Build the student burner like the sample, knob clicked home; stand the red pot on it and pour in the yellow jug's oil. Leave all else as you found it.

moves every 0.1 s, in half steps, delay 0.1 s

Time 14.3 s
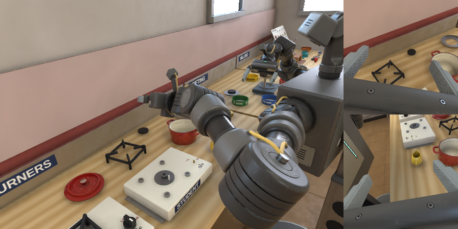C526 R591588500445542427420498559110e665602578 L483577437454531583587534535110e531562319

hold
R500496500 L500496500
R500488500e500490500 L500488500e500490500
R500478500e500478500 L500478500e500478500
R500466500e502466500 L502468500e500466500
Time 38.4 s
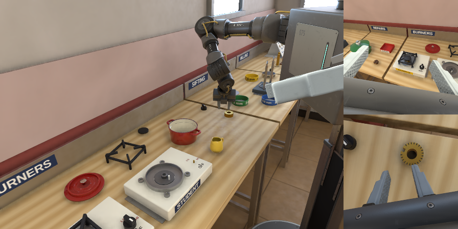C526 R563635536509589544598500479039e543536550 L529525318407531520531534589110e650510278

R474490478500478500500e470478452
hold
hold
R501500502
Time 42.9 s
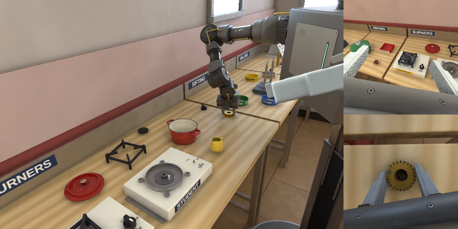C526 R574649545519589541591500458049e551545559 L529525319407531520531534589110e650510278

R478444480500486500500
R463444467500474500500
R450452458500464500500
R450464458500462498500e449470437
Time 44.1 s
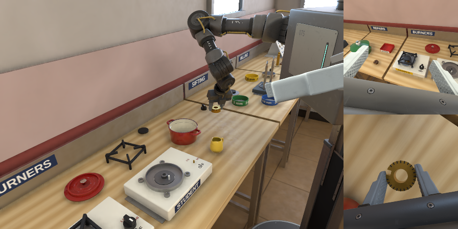C526 R550630524491589544598499521049e531527529 L529525319407531520531534589110e650511278

R452486452500460502500e488484464
R452486452500460502500e491486469
R452488452500460500500e493484476
R452488452500460500500e496488481
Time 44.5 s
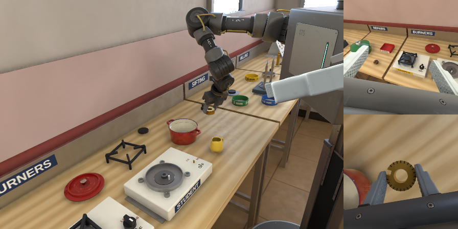C526 R540627514478589539588500548049e528524521 L529525319407531520531534589110e650510278

R452488450500458500500e497488485
R455488448500458500500e498486491
R455490448500460500500e498488489
R455490448500460502500
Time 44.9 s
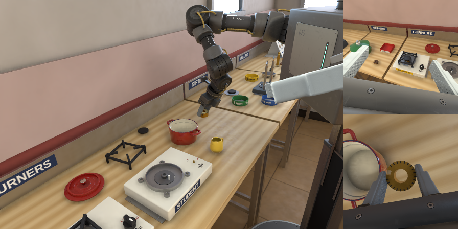C526 R530625504468589532570499571049e528522518 L529525319407531520531534589110e650510278

R455490446498460501500
R457490447500460500500
R459492447500458500500
R459492445500458500500
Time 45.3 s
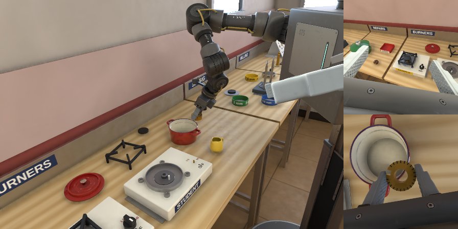C526 R521623493461589522548500588049e528520518 L529525319407531520531534589110e650510278

R459492445498460500500e505510522
R462492444500460500500
R461494446500458502500
R462492442500458502500
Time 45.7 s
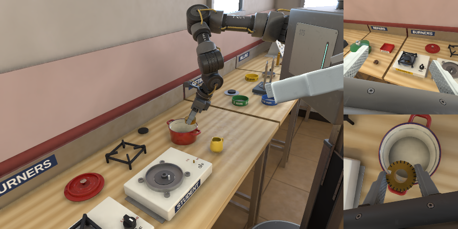C526 R513622482457589510521499598049e528522520 L529525319407531520531534589110e650510278

R464492442498458500500
R467494441498460500500
R467494441500460500500
R469494441500458500500e499504498
